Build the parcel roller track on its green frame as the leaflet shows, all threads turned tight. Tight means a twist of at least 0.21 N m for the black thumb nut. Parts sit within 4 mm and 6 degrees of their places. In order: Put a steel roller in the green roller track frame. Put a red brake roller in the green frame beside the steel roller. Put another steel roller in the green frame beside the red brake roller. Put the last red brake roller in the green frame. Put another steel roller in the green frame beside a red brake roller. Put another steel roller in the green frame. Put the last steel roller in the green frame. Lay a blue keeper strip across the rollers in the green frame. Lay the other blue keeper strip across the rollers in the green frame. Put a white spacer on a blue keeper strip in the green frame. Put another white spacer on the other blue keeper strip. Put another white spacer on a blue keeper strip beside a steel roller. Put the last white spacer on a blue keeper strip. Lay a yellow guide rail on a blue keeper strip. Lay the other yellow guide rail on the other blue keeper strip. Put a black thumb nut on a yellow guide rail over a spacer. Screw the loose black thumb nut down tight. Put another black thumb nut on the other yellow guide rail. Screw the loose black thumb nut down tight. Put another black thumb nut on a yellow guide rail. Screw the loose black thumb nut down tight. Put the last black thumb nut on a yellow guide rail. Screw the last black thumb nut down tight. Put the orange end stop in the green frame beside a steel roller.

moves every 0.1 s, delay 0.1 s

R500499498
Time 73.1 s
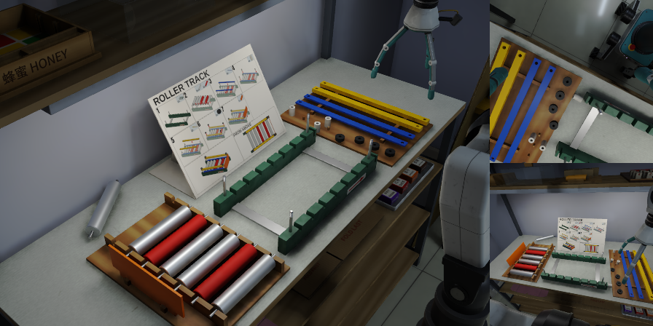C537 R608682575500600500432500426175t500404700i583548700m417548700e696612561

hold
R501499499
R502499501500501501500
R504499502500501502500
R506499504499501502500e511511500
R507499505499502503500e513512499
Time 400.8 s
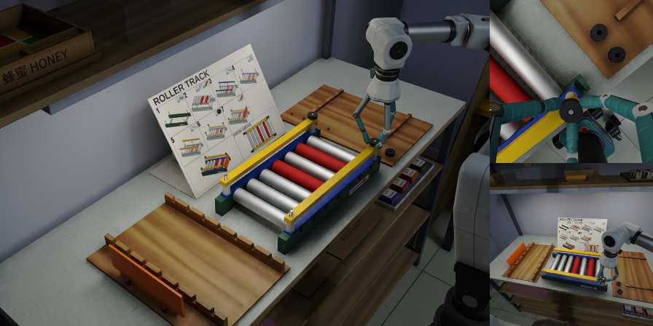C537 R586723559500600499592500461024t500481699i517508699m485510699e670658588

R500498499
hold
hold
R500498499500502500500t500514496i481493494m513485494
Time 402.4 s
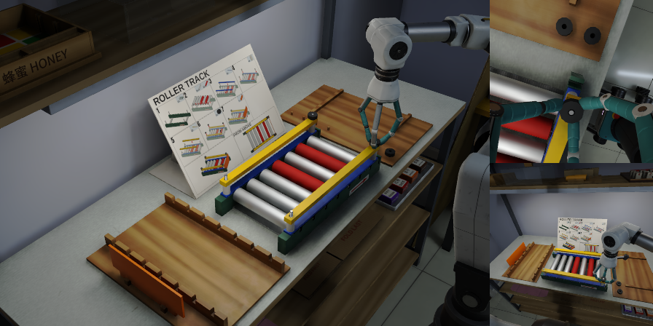C537 R586723559499600500558500418021t500483698i515508698m487511698e670658588

R500497499501525500500
R500497499501526500500m541461469
R500497499501526500500
R500497499500526500500
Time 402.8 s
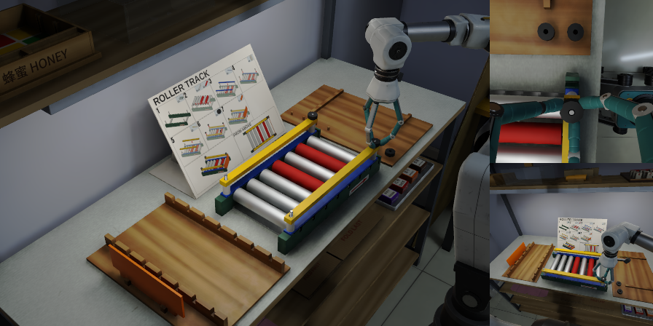C537 R586723559500600500532500405021t500483697i516508698m488511698e669657588

R501497499500525500500m541460469
R501497499500520500500t501540481i446476468m540459469
R501497499500515500500
R501497499500511500500t501540481i445478468m538457470
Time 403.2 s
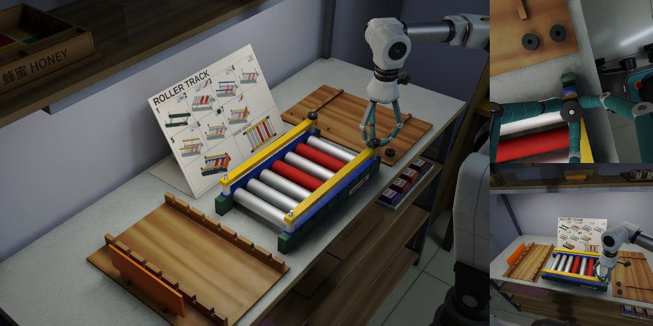C537 R586723559500600500505500400021t500483698i517506699m489512698e669658588

R501497499500510500500
R501497499501509500500
R501497499501509500500e503497499
R501497499501509500500t501540481i445479468m538456469
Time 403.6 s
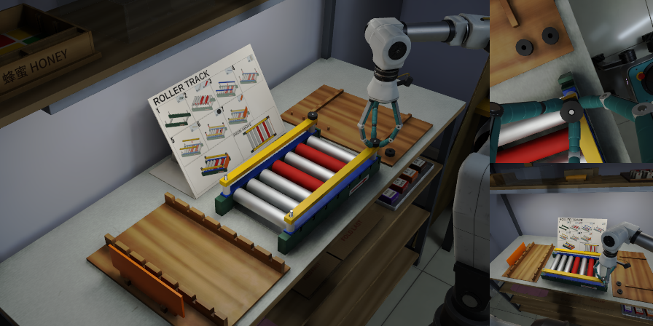C537 R586723559500600500495500400021t500483698i516507699m488512698e669658588

R500499498500499500500
hold
Rt501540481i445480468m537455469
R500498499
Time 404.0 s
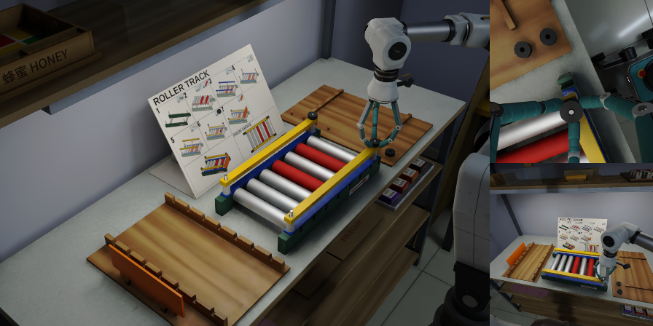C537 R586723559500600500492500400021t500483698i516507698m488511698e669657588

hold
Rt501535485i452482475m533460475
Rt500515495i479492492m516485492
Rt500499500i500500501m500500501
Rt500499500i501501500m499500500
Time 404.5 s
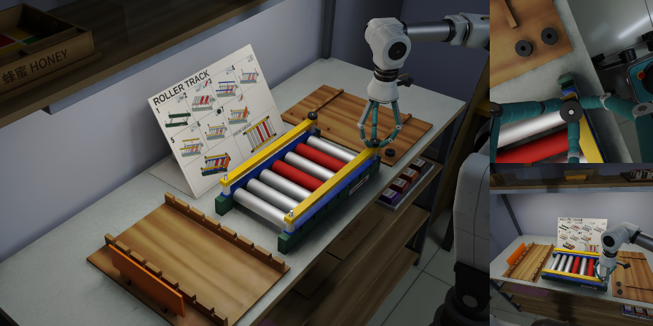C537 R586723559500600500493500400023t500482698i517507699m488511698e669657588

Rt500498500i500501500m498500500
Rt500498500i500501499m498499499
Rt500496500i503502500m496501500
Rt500492501i507506500m490503500
Rt500494501m491502501
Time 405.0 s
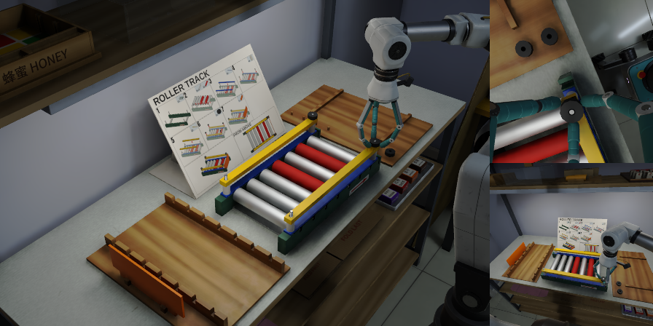C537 R586723559500600500493500400032t500477698i520510699m483513698e669657588

Rt500496501
hold
R500491498
R501480499
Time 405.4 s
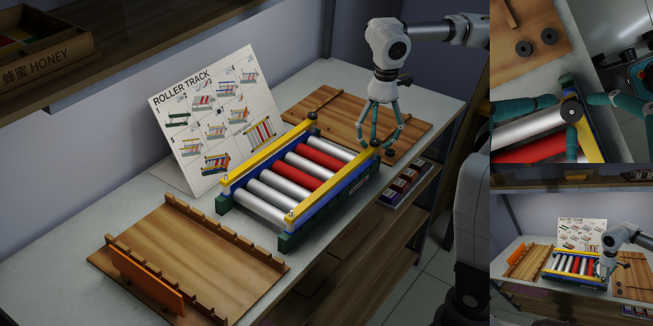C537 R586723559500600500492500400045t500471699i526514699m475515699e669657588

R501468502500492500500t500499500
R503463506500481500500m499500500
R504472511500467500500
R505487516500456500500
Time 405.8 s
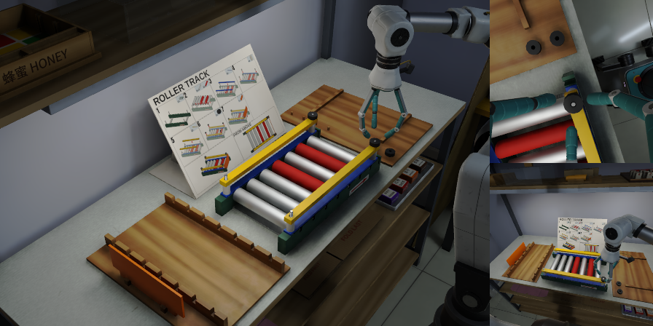C537 R587713560500600500505500400046t500471699i526514699m475515699e669655588

R506500519501446500500
R507508523501439500500
R507510524501434500500
R508511525501432500500e519509496
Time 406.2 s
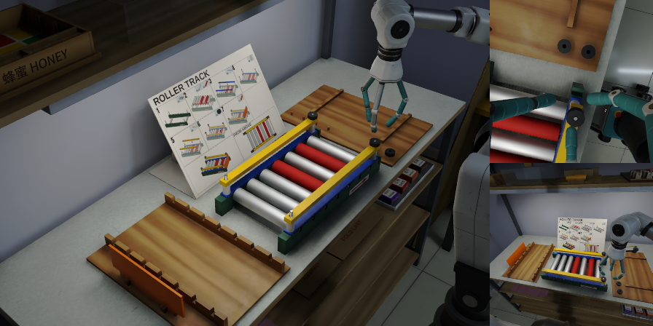C537 R588712566500600500555500416046t500471699i526514699m475515699e673656587

R508511525500431500500e519505495
R508511525500431500500e517504495
R508510525500431500500e514507496
R508512525501431500500e515507496
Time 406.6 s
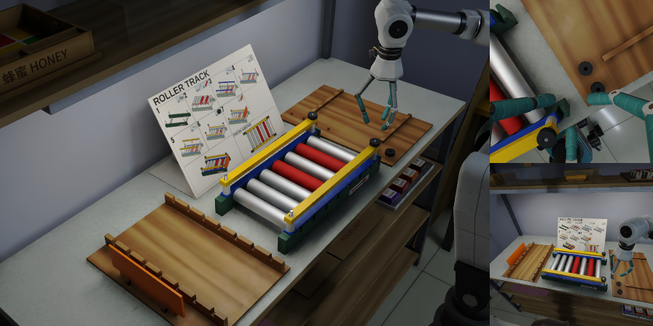C537 R591717576500600499599500490046t500471699i526514699m475515699e678658586

R507517525501433500500
R506524523501436501500
R506534517500449500500
R504542511500465500500
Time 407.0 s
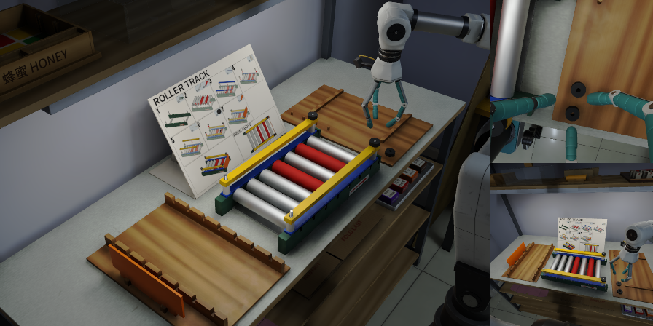C537 R594724585500600499579501561046t500471699i526514699m475515699e682661585

R502540505500481500500
R501533501
R500519499
R500509499
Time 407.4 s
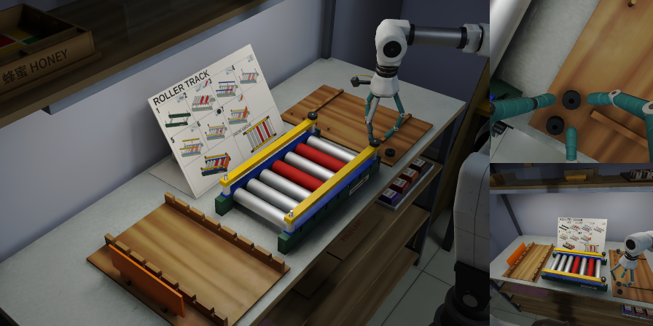C537 R595737587500600499563501578046t500471699i526514699m475515699e683664585

hold
hold
hold
R501507498501499500500
R501515498501498500500
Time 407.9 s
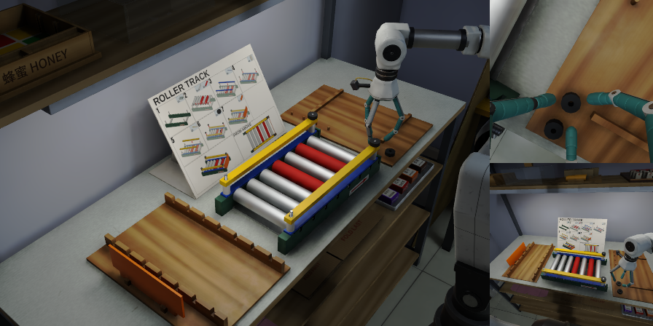C537 R595738587500600499563501578046t500471699i526514699m475515699e683665584

R501520497
R500519498
R500512498
hold
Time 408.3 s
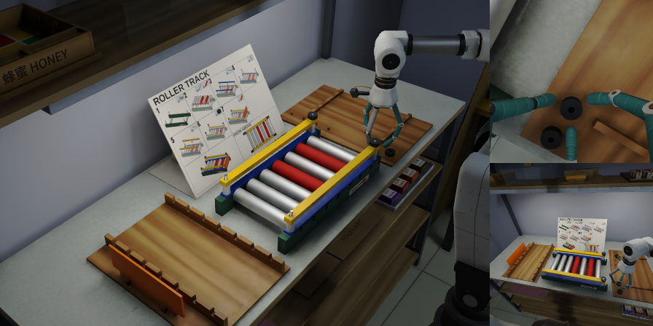C537 R595745587500600500561500579046t500471699i526514699m475515699e683666584

hold
R500499499
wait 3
Rt500502500i498499500m502499500
Rt500508500i493496500m507496500
Rt500511500i490495500m510494500
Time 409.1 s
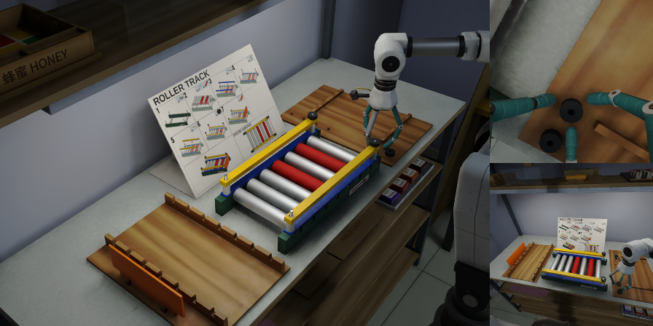C537 R595746587500600500561500579045t500471699i525514699m475515699e683667584

Rt500502500i499500500m501499500
Rt500504499i494497498m506496498
Rt500502500i498499500m502499500
Rt500504501i497498501m503498501
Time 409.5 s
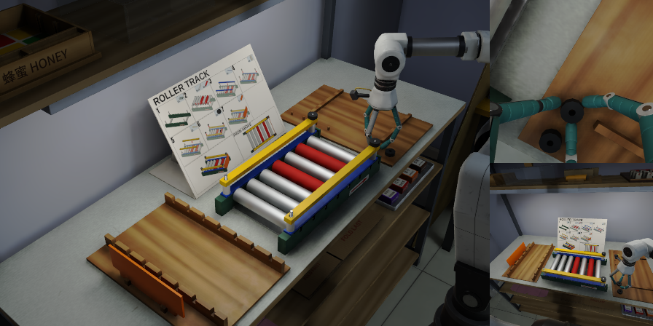C537 R595746587500600500561500579030t500479699i519511699m482510699e683667584

Rt500501500i499499500m501500500
Rt500504498i493496497m507496497
Rt500508497i488493495m512493495
R500497498t500509497i487493495m513493495
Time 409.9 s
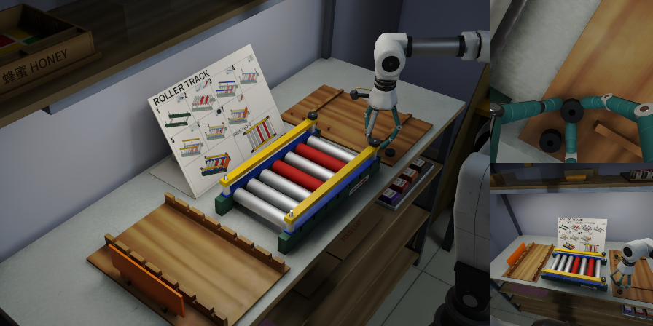C537 R595746587500600500561500579025t500481699i517510699m484509699e683667584

R500488498m512494496
R500476498m512495496
R500458499i488493496
R500445498500499500500e500487500
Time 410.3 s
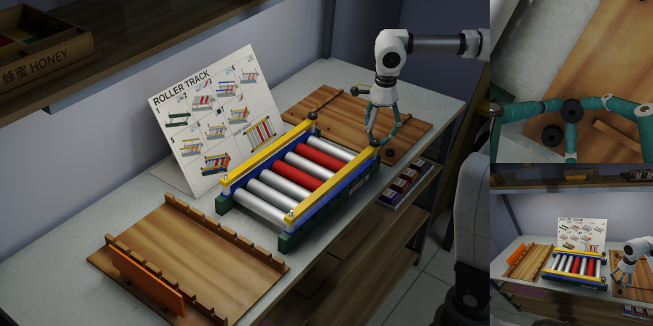C537 R595741587500600500561500579024t500482698i516510698m484508698e684666584

R497436494500496500500e497483501
R493436487500492500500
R484444475500483500500
R475457463500474500500
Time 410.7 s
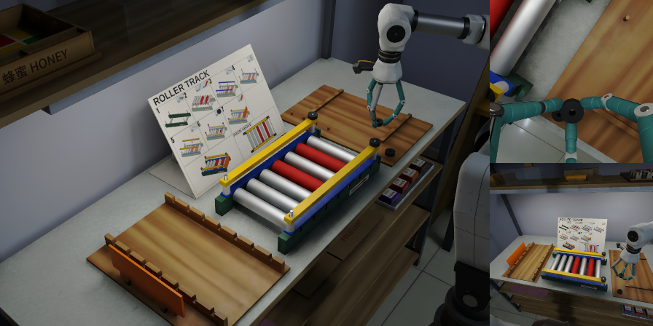C537 R593721585499600500557500582024t500482698i516510699m484509698e682661585

R467474452500466499500
R462487445500460499500
R459495439500456500500
R457499436500454500500e442494507
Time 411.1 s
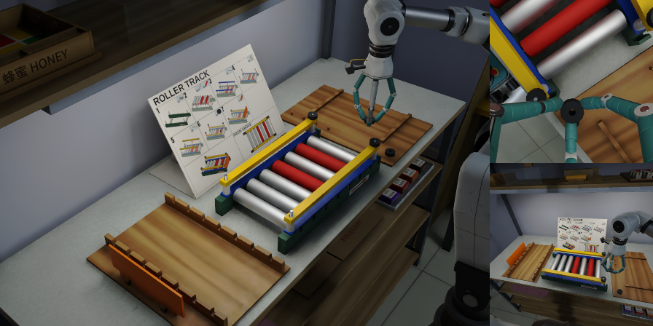C537 R582713570500600500520500598024t500482698i516510699m484509698e669657588

R455501434500453500500e434492503
R455501433500452500500
R455501432499452500500
R455501433499452500500
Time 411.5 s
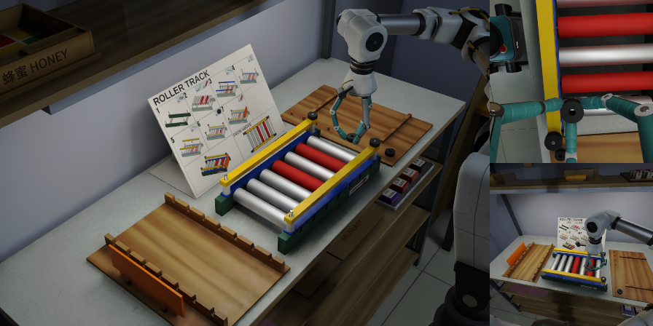C537 R567713549500600500466500594024t500482698i516510699m484509698e646655590

R455501433499452500500e426498484
R455501433500452501500e426498478
R455501433500452501500t500507498m513496496e429498474
R455501433500452501500e431500469
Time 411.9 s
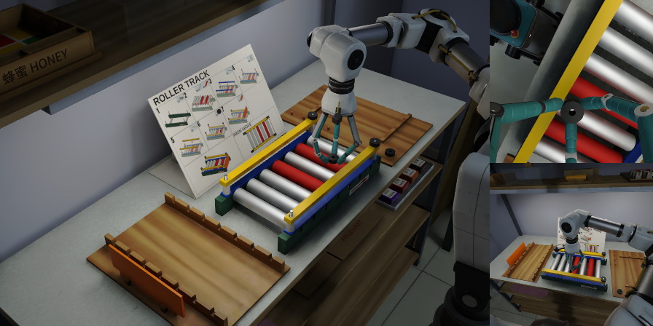C537 R551714527500600500421500561024t500482698i516510699m484509698e619653586

R455500434499452500500
R456500434499453500500
R459501438500456501500
R463501444500460501500
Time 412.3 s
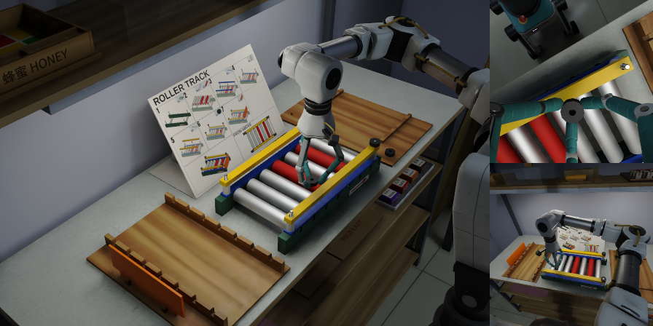C537 R536714505501600500401501510024t500482698i517509699m485509698e595653573

R470500455500467501500
R478500465500475501500
R486504477499484501500
R492507487499491501500
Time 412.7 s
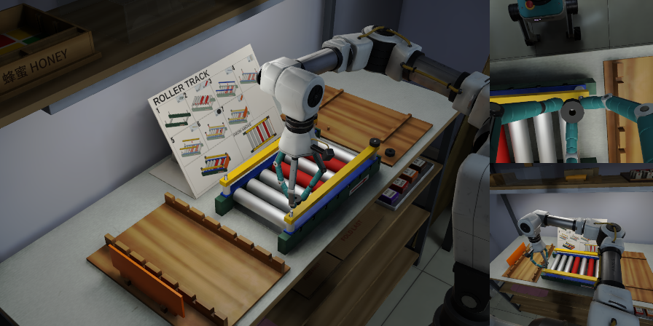C537 R525715490501600500404501473024t500482698i517509699m485509698e580654561

R497506494
R499503497
Ri487494495m512495496
hold
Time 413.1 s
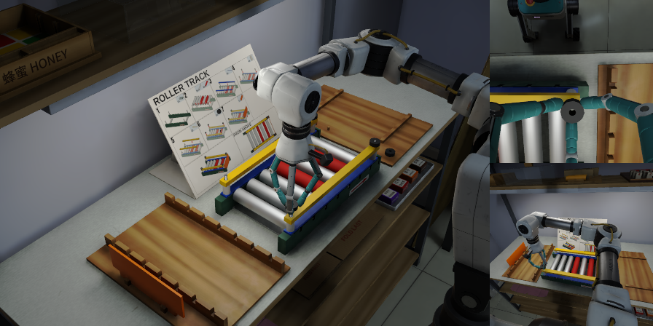C537 R524717488500600499405500468024t500482698i517509699m485509698e578655559

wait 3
R500500499
R500500499501499500500
hold
hold
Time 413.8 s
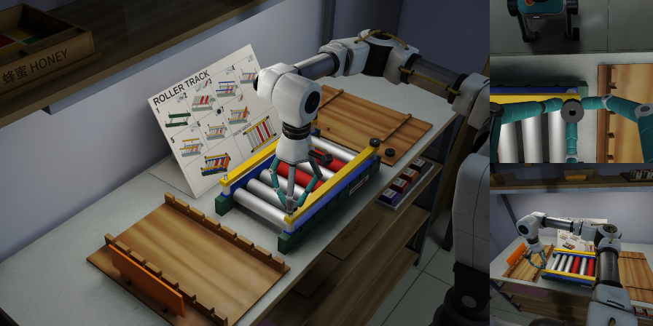C537 R524717488500600499405500468024t500482698i516510698m485509698e578655559

R500499499500500500500
hold
hold
R501500499500493500500
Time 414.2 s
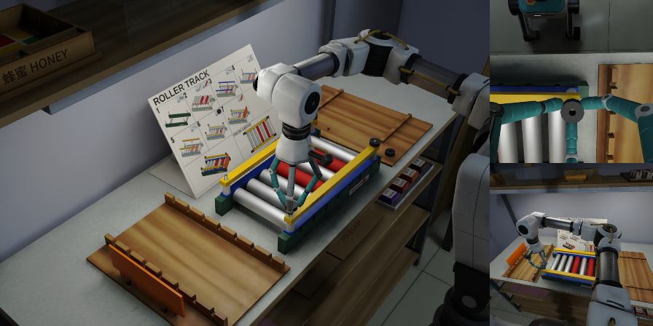C537 R524717488500600500406500467024t500482698i516510698m485509698e577655558

R501503499500481500500
R501505499500472500500
R500506499500476499500
R500506499
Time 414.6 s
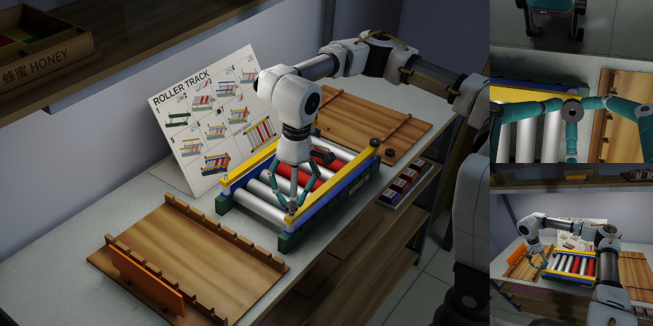C537 R524718489500600499412500452024t500482698i516510698m485509698e578656559

R500506499501495500500
R500507499
R500507498
R500506498
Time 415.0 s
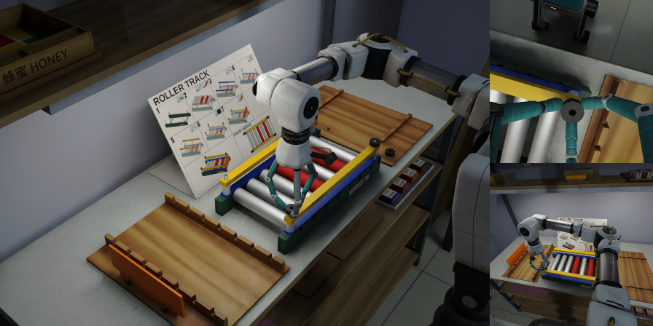C537 R524720489500600500419500442024t500482698i516510698m485509698e577657559

R500504498
R500499499
hold
hold
hold
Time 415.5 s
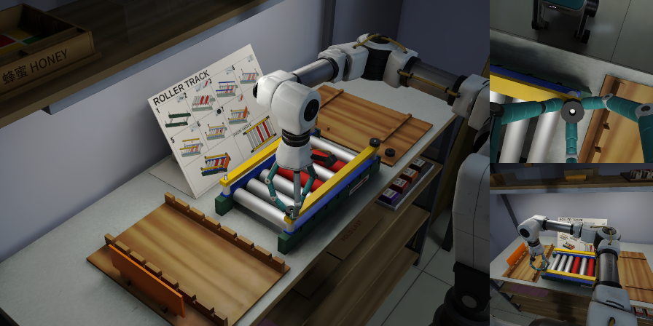C537 R524721489500600500419500442023t500482698i517510698m485509698e577658559

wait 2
R501499499500524500500
R501499499500547500500
R500499499500565500500
R500500498500570500500
